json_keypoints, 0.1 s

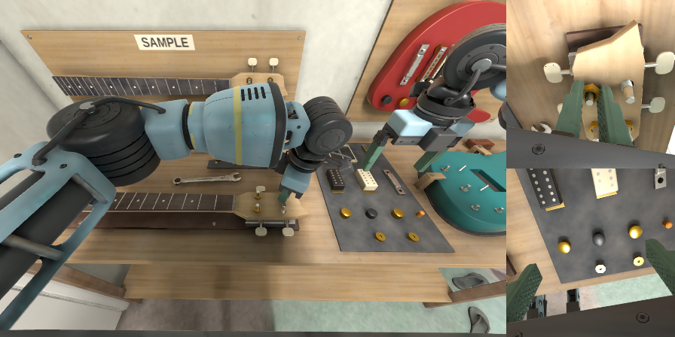R 479 -309 1016, 0 0 -100, -1 -100 0, 110. L 464 -76 929, 6 17 -98, -94 35 0, 16. Base. Camera 200 0 1295, 69 0 -72, 1 -100 0
{"right": {"points": [479.4, -308.8, 1135.9, 479.6, -244.1, 1015.8, 478.9, -373.6, 1015.9]}, "left": {"points": [456.8, -96.1, 1047.3, 447.2, -69.6, 929.3, 480.9, -82.3, 929.2]}, "base": [0.0, 0.0, 0.000]}

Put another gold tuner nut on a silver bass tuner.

{"right": {"points": [479.4, -308.8, 1135.9, 479.6, -244.3, 1015.8, 478.9, -373.5, 1015.9]}, "left": {"points": [456.7, -96.1, 1043.6, 454.5, -72.6, 925.5, 473.3, -79.7, 925.5]}, "base": [0.1, 0.2, 0.000]}
